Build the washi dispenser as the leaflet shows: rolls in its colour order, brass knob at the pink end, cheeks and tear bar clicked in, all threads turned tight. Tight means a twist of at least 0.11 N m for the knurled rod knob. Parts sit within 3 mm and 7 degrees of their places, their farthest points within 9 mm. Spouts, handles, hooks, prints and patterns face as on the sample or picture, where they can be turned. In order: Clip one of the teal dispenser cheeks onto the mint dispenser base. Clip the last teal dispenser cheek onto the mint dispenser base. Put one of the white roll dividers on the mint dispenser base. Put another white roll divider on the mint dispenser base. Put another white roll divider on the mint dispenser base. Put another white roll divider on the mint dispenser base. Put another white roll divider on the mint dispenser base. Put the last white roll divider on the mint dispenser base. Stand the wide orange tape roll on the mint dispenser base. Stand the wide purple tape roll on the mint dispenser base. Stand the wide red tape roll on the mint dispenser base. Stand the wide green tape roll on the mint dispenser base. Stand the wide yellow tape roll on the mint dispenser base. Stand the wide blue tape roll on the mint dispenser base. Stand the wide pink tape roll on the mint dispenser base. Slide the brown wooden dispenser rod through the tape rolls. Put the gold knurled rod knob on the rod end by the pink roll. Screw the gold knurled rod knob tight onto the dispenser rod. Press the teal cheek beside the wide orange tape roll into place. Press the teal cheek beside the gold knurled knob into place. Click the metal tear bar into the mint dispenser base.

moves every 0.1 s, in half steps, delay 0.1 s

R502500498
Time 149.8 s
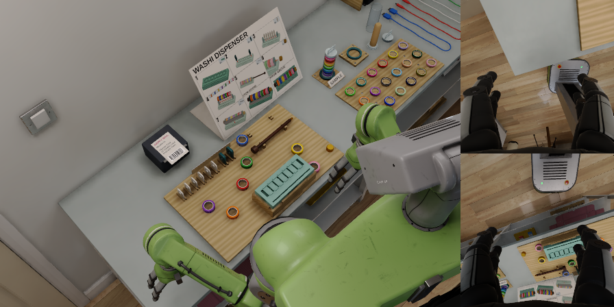C557 R572798425500600500409500459126t518426647i518574647m482574647r482426647e605763362 L447818359500600500591500541126t518574647i518426647m482426647r482574647e513778326

hold
Re500498500 L502498498e496512502
R500498500e500496500 Le496520502
hold
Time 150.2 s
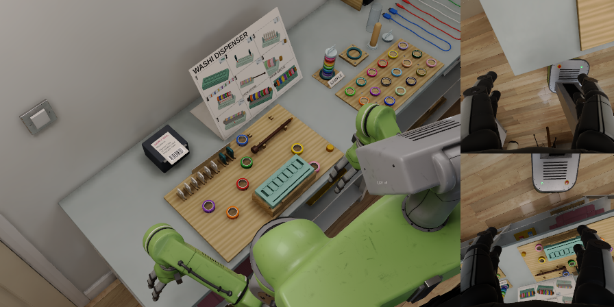C557 R572798425500600500409500459126t518426647i518574647m482574647r482426647e605763362 L447818359500600500591500541126t518574647i518426647m482426647r482574647e513779326

hold
hold
hold
hold
B502494504
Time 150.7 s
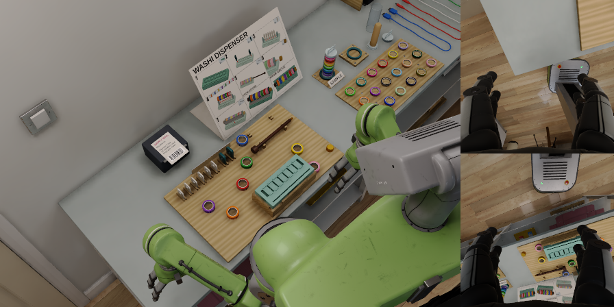C557 R572798425500600500409500459126t518426647i518574647m482574647r482426647e605763362 L447817358500600500591500541126t518574647i518426647m482426647r482574647e512781327

B507484513
B513471524
B518460532
B522451539
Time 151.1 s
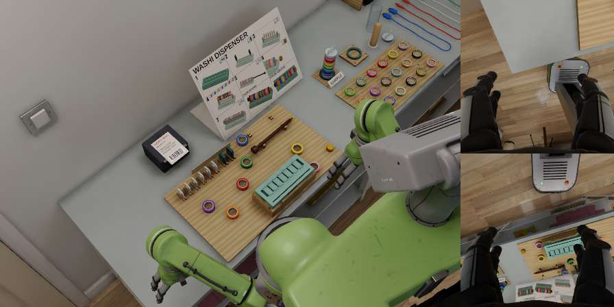C557 R572798431500600501411501454126t518426647i518574647m482574647r482426647e608763368 L451818358500600501589499546126t518574647i518426647m482426647r482574647e517781329

L507498510 B526444545
B528441548
B528440548
B526444546
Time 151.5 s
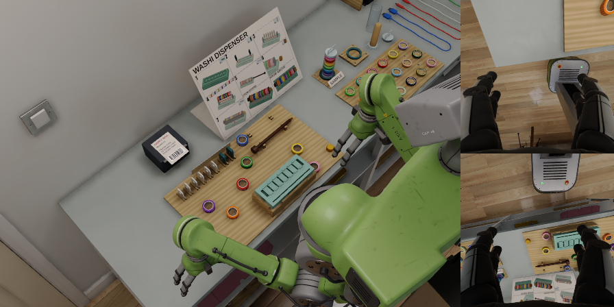C557 R576798452500600500418500443126t518426647i518574647m482574647r482426647e619763392 L466817364500600500582500557126t518574647i518426647m482426647r482574647e532781342

B524449543
B521456537
B516465528
B510477518
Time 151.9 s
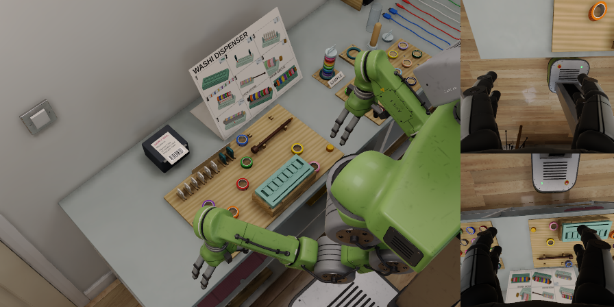C557 R576798470500600500425500434126t518426647i518574647m482574647r482426647e626763416 L476817370500600500575500566126t518574647i518426647m482426647r482574647e546781356

B504489509
hold
hold
hold
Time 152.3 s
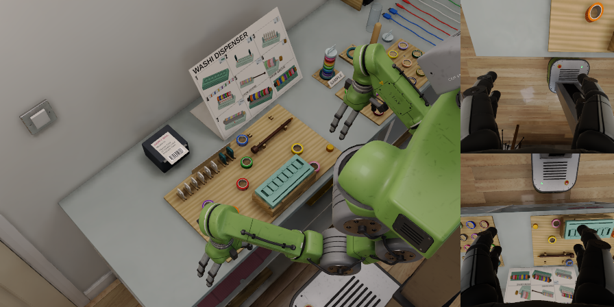C557 R575798473500600500426500432126t518426647i518574647m482574647r482426647e627763423 L478818371500600500574500568126t518574647i518426647m482426647r482574647e550781361

hold
hold
hold
hold
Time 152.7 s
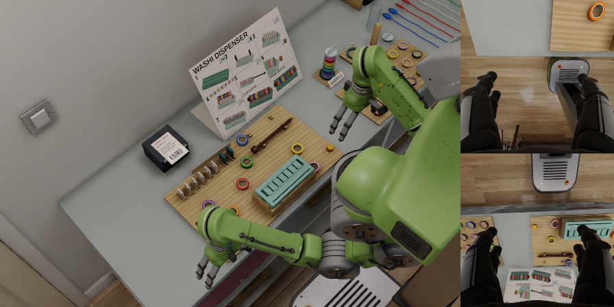C557 R575798473500600500426500432126t518426647i518574647m482574647r482426647e627763423 L478818371500600500574500568126t518574647i518426647m482426647r482574647e549781360

hold
hold
hold
R502508498e500510500 L502508498e500510500
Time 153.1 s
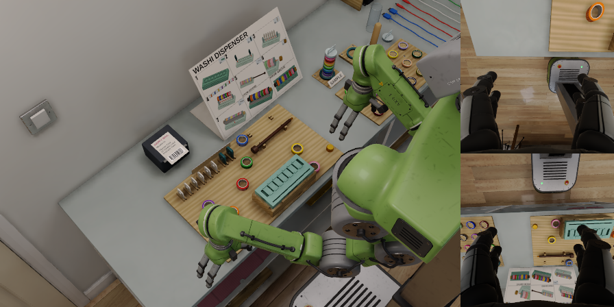C557 R575798473500600500426500432126t518426647i518574647m482574647r482426647e627763423 L478818371500600500574500568126t518574647i518426647m482426647r482574647e550781361

R502524500e500526500 L502524500e500526500
R502540502e500540500 L502540502e500540500
R500546500e500544500 L500544502e500544500
R500542500e500542500 L500540500e500542500
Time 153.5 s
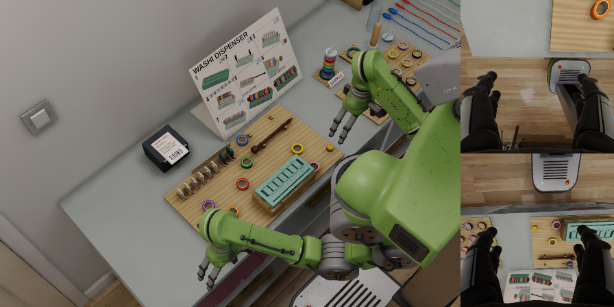C557 R575804473500600500426500432126t518426647i518574647m482574647r482426647e627768423 L478824371500600500574500568126t518574647i518426647m482426647r482574647e550786361

R502528498e500528500 L500526498e500530500
L502510498
hold
hold
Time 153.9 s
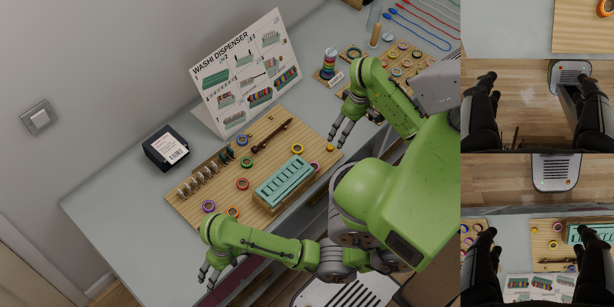C557 R575809473500600500426500432126t518426647i518574647m482574647r482426647e627774423 L478828371500600500574500568126t518574647i518426647m482426647r482574647e549792361

hold
hold
R507504518506492496500t500504500i500496500m500496500r500504500 L495500508500510500500t500495500i500505500m500505500r500495500
R517510537513482489500t500510500i500490500m500490500r500510500e493514509 L487500521500522500500t500490500i500510500m500510500r500490500
R526518560525472480500t500511500i500489500m500489500r500511500e489530511 L478500536500536500500t500489500i500512500m500512500r500488500e488498503
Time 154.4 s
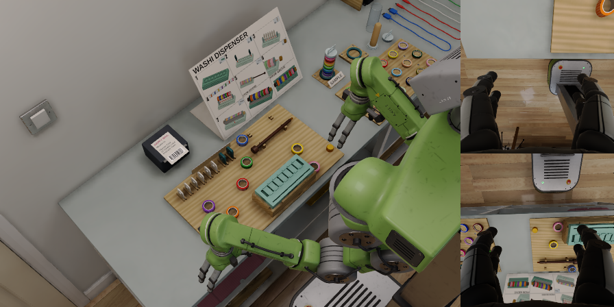C557 R576809474501600501428502431126t518427647i518572647m482572647r482428647e627774423 L478828371500600500575500566126t518572647i518428647m482428647r482572647e549792361

R533524580532462474500t500510500i500489500m500489500r500511500e494522506 L473500548500548500500t500490500i500511500m500511500r500489500e468494508
R535520602538452467500t500507500i500489500m500489500r500511500e498504502 L472500554500558500500t500493500i500511500m500511500r500489500e465494510
R530514614542444463500t500505500i500489500m500489500r500511500 L474500554500562500500t500495500i500511500m500511500r500489500
R518504619545440461500t500505500i500489500m500489500r500511500 L479502552502564500500t500495500i500511500m500511500r500489500
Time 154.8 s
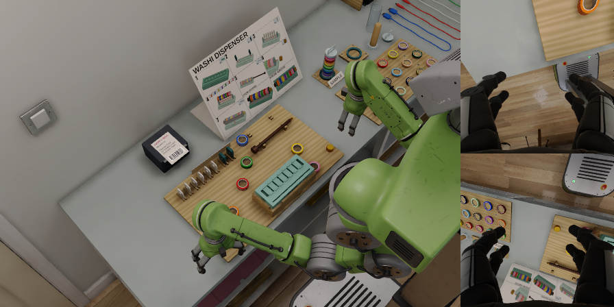C557 R583813491515596523450528418101t518441647i518558647m482558647r482442647e625777425 L472829380500600499592500539100t518559647i518443647m482443647r482557647e543791362

R508496616545442459500t500506500i500489500m500489500r500511500 L485500551502564502500t500494500i500511500m500511500r500489500
R494486613545442459500t500508500i500489500m500489500r500511500 L489500549502564502500t500492500i500511500m500511500r500489500
R481480608543440457500t500508500i500489500m500489500r500511500 L493500549500564500500t500492500i500512500m500512500r500488500
R466474596543440457500t500509500i500489500m500489500r500511500 L493502549500564500500t500491500i500512500m500512500r500488500
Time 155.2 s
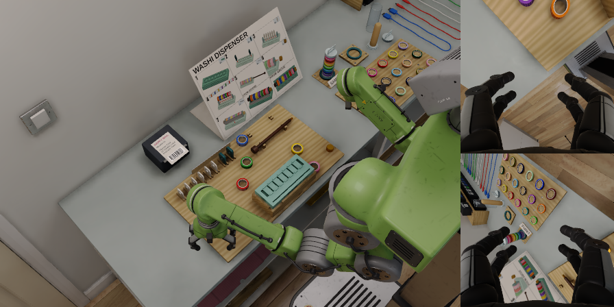C557 R585812516524578558498560420079t518449647i518544647m482544647r482456647e623782427 L469829391500600500600500493079t518551647i518456647m482456647r482544647e537789365

R454470589543440457500t500509500i500495500m500495500r500505500 L495502550502564500500t500491500i500512500m500512500r500488500
R443466580543442457500t500509500i500496500m500496500r500504500 L497502548502564500500t500491500i500505500m500505500r500495500
R433464571543442455500t500510500 L501502548502564500500t500490500i500505500m500505500r500495500
R422466557543442455500t500508499i500484497m500484497r500516497 L501502548500564502500t500489500
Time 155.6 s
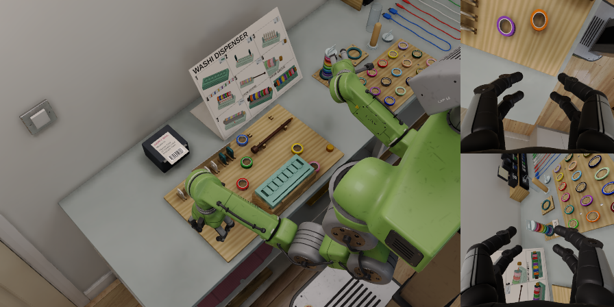C557 R576806536515551585547572449059t518460647i518535647m482535647r482465647e621787429 L467830402500600499586499449054t518539647i518469647m482469647r482531647e534788369

R413468544543442455500t500502500i500499500m500499500r500501500 L501502548500564502500t500491498i500516496m500516496r500484496e489486517
R404470531543442455500t500501500 L501500550502564500500t500498500i500501500m500501500r500499500
R397474519543442455500m500506501r500494501 L503502550502564500500t500499500
R394482505543442457500i500503500 L505502550502562500500
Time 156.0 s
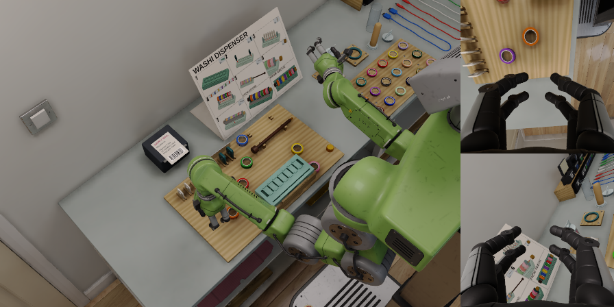C557 R557798547490523597581558495048t518466647i518530647m482530647r482470647e618789432 L468830412500600499554499416034t518529646i518478645m482478645r482522645e531785372

R391484493545442457500 L505502550500562500500
R388490477547442459500 L505502552500564500500t500499500i500499500m500499500r500501500
R389496465547442459500 L507502552502564500500
R399496457549446459500 L509502551502564500500
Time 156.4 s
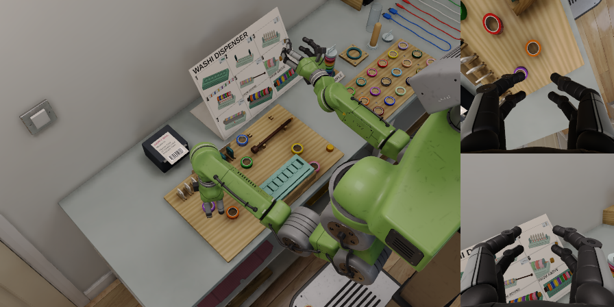C557 R534794547457501590588524542050t518467647i518533647m482532647r482467647e615792435 L468831423500600499511499401040t518529647i518472647m482472647r482528647e528783377

R413484456553450460500 L509502551500564500500
R435464462559456460500e487518521 L509502551500564500500
R456446471566464461500e490504523 L509502551502564502500
R470444474568468461500 L512502553502564500500
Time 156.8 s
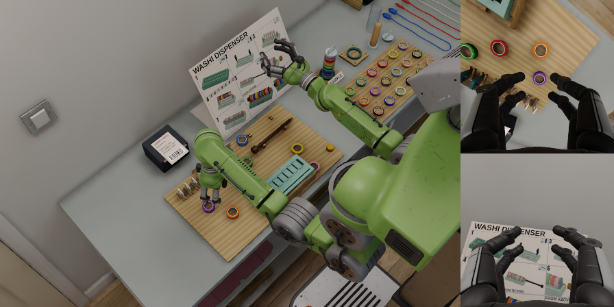C557 R514791538428489568569479569050t518467647i518533647m482533647r482467647e612796439 L470832434500600499466499406040t518528647i518472647m482472647r482528647e526781383

R476452474567470459500 L514502553502564500500
R482468475565472458500 L514502553502564500500e490482531
R488480477565472456500e493494517 L514504553500564500500e492480533
R497498478563472454500e492494527 L514502553500564502500e490484535
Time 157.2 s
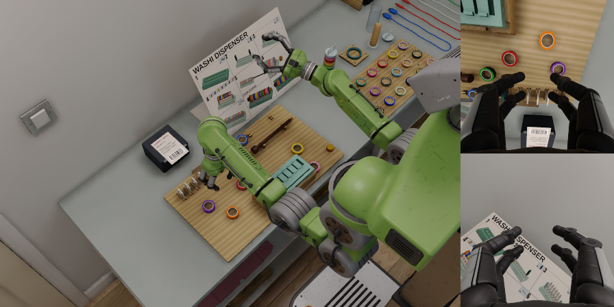C557 R508781533412486545541431559050t518467647i518533647m482533647r482467647e611795443 L472833445500600500427500432040t518528647i518472647m482472647r482528647e524779389

R503510482561474452500e492492529 L514504553502564502500e492488535
R511522487559474450500e494486528 L514502555502562500500e490486535
R519530491559474448500e494484528 L516502555502564500500e491482539
R534542498556474446500e496484528 L516502555502564500500e491482539
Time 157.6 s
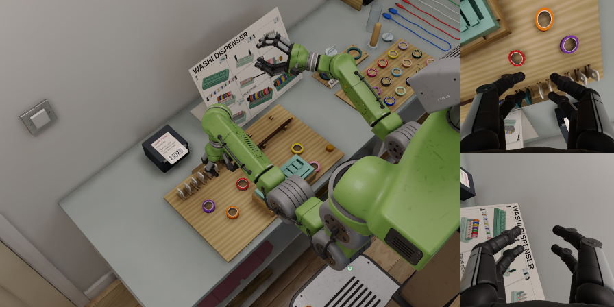C557 R508784529403503525504403525050t518467647i518533647m482533647r482467647e610793448 L475834457500600500404500471040t518528647i518472647m482472647r482528647e522775396

R546546505554474442500e497492518 L516504555502564500500e493480541
R561554514550474438500e498482530 L518504555500564500500e494490524
R574556521546474437500e497486520 L518502555500564500500e493478543
R588554526544474435500 L518502557500564500500e493470547
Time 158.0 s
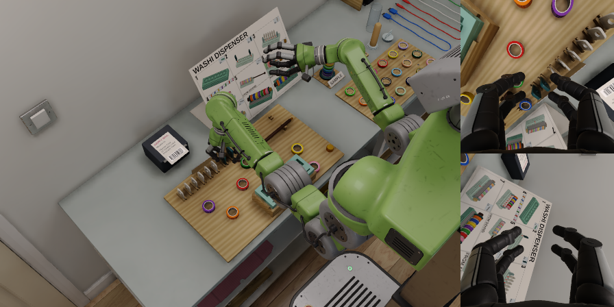C557 R517795529407535515463408485050t518467647i518533647m482533647r482467647e610791453 L478835469500600500401500517040t518528647i518472647m482472647r482528647e521772404

R604554529540474433500 L518502555502562500500e493470547
R619546534535474431500 L517504551502558500500
R629538535529476430500 L515502545502552500500
R637528533523478430500 L510500531502538502500e498496528
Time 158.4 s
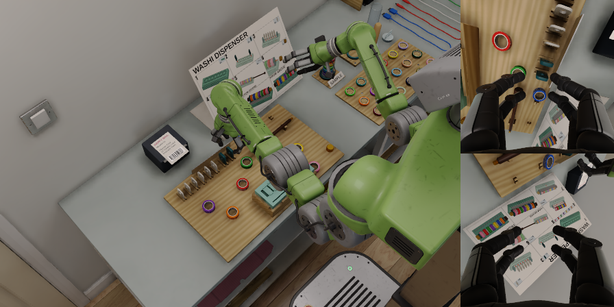C557 R539807536429569515434442452050t518467647i518533647m482533647r482467647e610787458 L482836481500600499418501558040t518528647i518472647m482472647r482528647e520766414

R638518529520480435500 L507498520502524502500e499502518
R626508524514484441500 L505500508502512500500e499502510
R605502517509486451500
R577500511506490464500
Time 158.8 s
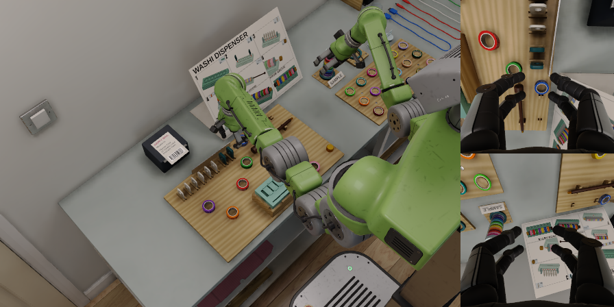C557 R567812543464591519425483436050t518467647i518533647m482533647r482467647e612784462 L484836486500600500432500573040t518528647i518472647m482472647r482528647e520765418

R550500505504494476500 L500500494500500500500
R524498500503498488500 L500498496
R508498499
hold
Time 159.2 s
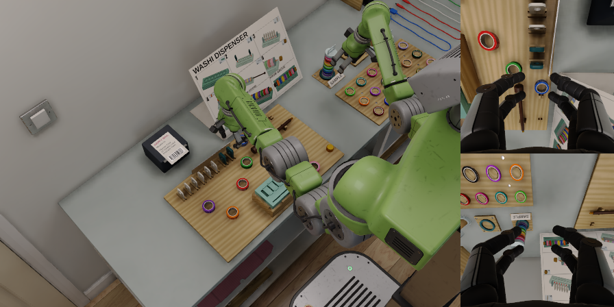C557 R580813545481596520427499432050t518467647i518533647m482533647r482467647e612783464 L483837486500600500432500574040t518528647i518472647m482472647r482528647e520765418

hold
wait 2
R500498494 L502498494
R500496494
hold
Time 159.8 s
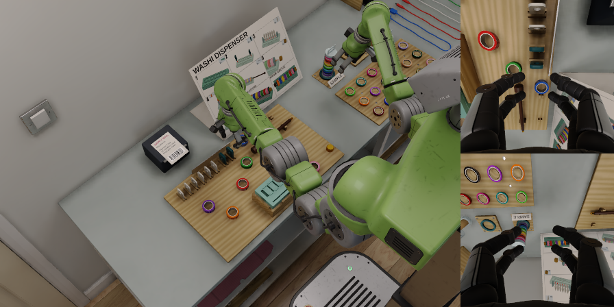C557 R580813545481596520426500432050t518467647i518533647m482533647r482467647e612783464 L484836486500600500432500574040t518528647i518472647m482472647r482528647e520765418

L500496496
R500498496
hold
L500506496
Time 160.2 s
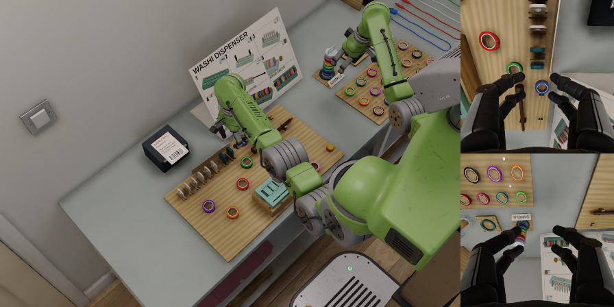C557 R580812544481596520426500432050t518467647i518533647m482533647r482467647e612783463 L484836486500600500432500574040t518528647i518472647m482472647r482528647e520765418

Re498484500 L498522496
L498536494500498500500
L497544492
L500544494
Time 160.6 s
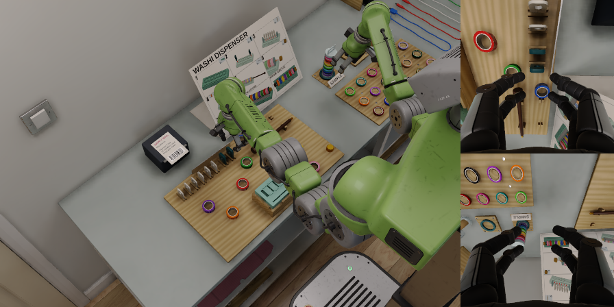C557 R580812544481596520426500432050t518467647i518533647m482533647r482467647e612782463 L483842485500600500432500573040t518528647i518472647m482472647r482528647e519766418

L500536496
L500526498
L502522496
L500514496
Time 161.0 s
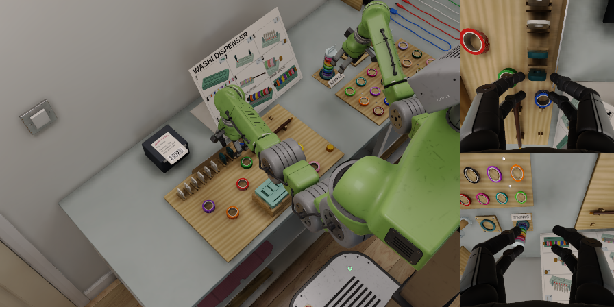C557 R580812544481596520426500432050t518467647i518533647m482533647r482467647e612782463 L483849485500600500432500573040t518528647i518472647m482472647r482528647e519768419

hold
hold
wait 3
L502498498t500495500i500506500m500506500r500494500
Lt500489500i500512500m500512500r500488500
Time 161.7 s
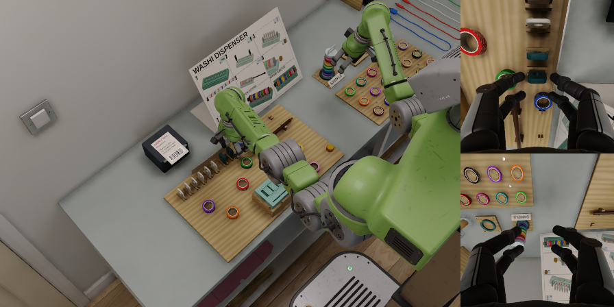C557 R580812544481596520426500432050t518467647i518533647m482533647r482467647e612782463 L483851485500600500432500573039t518528647i518472647m482472647r482528647e519769419

Lt500488500i500512500m500512500r500488500
L502500496t500495499i500508498m500508498r500492498
Lt500483492i500527487m500523488r500477488
Lt500471484i500543473m500537476r500463476
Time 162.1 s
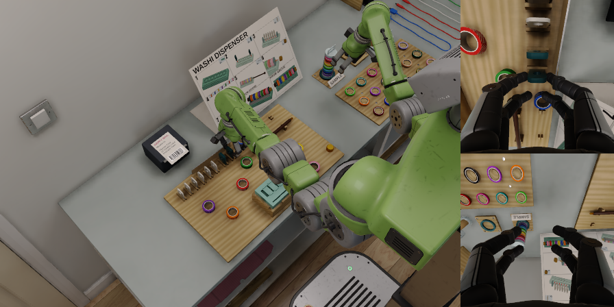C557 R580812544481596520426500432050t518467647i518533647m482533647r482467647e612782463 L483851485500600500432500573025t518521647i518479647m482485646r482514646e519769419

Lt500465479i500548467m500536473r500464473
Lt500463479i500549466m500533477r500467477
hold
L502494496
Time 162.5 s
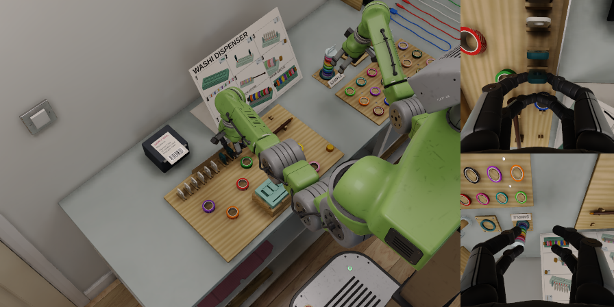C557 R580812544481596520426500432050t518467647i518533647m482533647r482467647e612782463 L483851485500600500432500573023t518519646i518480646m482495640r482505640e519769419

L503478492r500468476
L507462485
L522448462
L540440435
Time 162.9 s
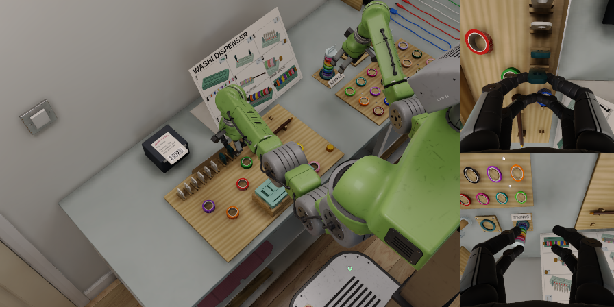C557 R580812544481596520426500432050t518467647i518533647m482533647r482467647e612782463 L484846484500600500432500573023t518519646i518480646m482495641r482505641e520769417

L554442412
L562446402
L565454395
L565462393
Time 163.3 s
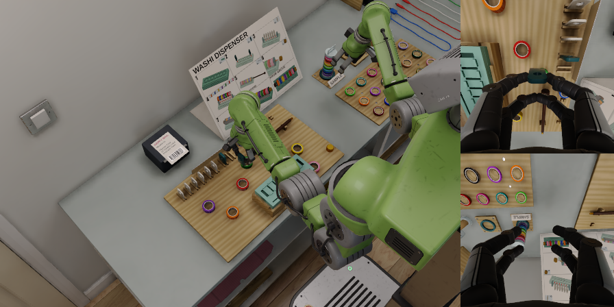C557 R580812544481596520426500432050t518467647i518533647m482533647r482467647e612782463 L495834466499600501432499573023t518519646i518480646m482495641r482505641e530775399

L565470395
L561478400
L550496416
L538514437
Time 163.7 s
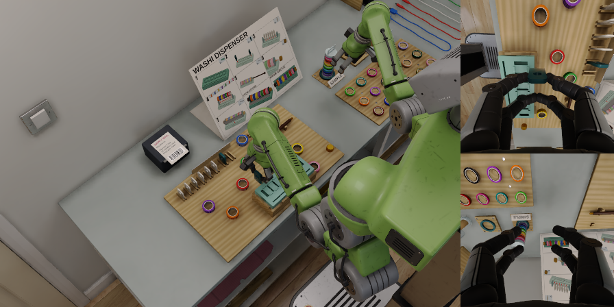C557 R580812544481596520426500432050t518467647i518533647m482533647r482467647e612782463 L508828445499600501432499573023t518519646i518480646m482495641r482505641e541777378

L522526464
L507526487
L500516498
L500506498
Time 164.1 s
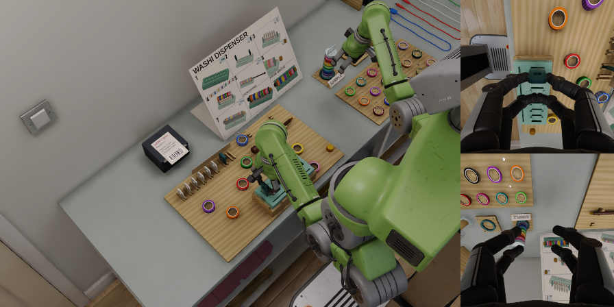C557 R580812544481596520426500432050t518467647i518533647m482533647r482467647e612782463 L511833440500600500432500573023t518519646i518480646m482495641r482505641e545779371

R500498498
hold
hold
hold
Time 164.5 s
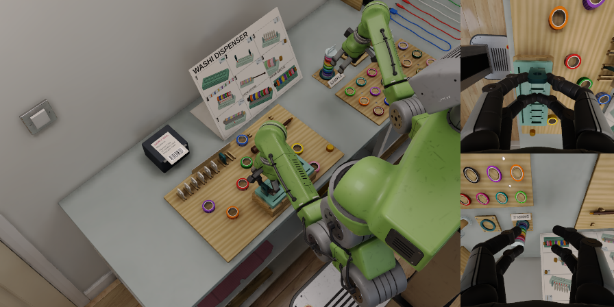C557 R580812544481596520426500432050t518467647i518533647m482533647r482467647e612782463 L511833439500600500432500573023t518519646i518480646m482495641r482505641e545779370

hold
hold
hold
L500500498
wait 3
